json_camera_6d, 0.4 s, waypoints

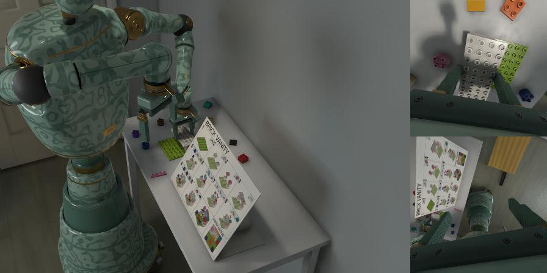R -123 -29 1276, -1 77 63, -56 52 -64, 110. L -89 -10 1962, -1 76 65, -88 30 -36, 63. Base. Camera 1302, 2 -77 -63
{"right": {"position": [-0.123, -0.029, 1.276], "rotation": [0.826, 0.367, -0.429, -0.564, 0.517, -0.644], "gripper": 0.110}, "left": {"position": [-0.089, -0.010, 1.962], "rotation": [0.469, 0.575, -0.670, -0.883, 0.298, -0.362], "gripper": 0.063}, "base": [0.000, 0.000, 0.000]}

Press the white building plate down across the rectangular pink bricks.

{"right": {"position": [-0.123, -0.029, 1.276], "rotation": [0.826, 0.367, -0.429, -0.564, 0.517, -0.644], "gripper": 0.110}, "left": {"position": [-0.089, -0.012, 1.961], "rotation": [0.469, 0.575, -0.670, -0.883, 0.298, -0.361], "gripper": 0.073}, "base": [0.000, 0.000, 0.000]}
